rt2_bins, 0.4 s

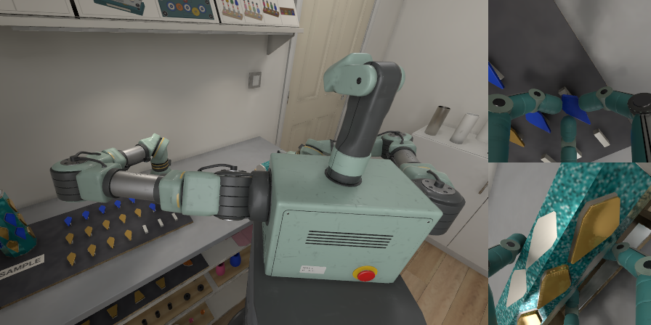R 576 19 57, 51 42 -75, -58 -48 -66, 83, tips 0 -61 146, 36 25 147, -35 24 146. L 338 504 36, 0 0 -100, 54 -84 0, 20, tips 0 20 133, 14 -10 132, -14 -10 132. Base. Camera -335 196 659, 84 0 -54, 3 -100 5

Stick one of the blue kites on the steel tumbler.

0 125 126 133 128 128 128 43 128 117 128 146 137 128 110 137 128 162 64 171 128 127 62 245 128 127 126 129 130 128 128 129 128 128 128 128
